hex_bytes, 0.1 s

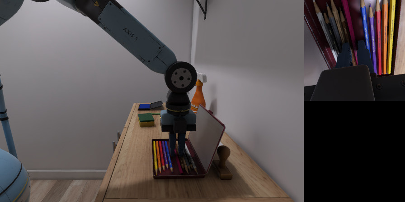R 72 271 441, 0 100 0, -100 0 -3, 15. Camera 292, 0 25 97, 100 1 0

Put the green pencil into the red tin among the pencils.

7EE7FC765800800800AF0
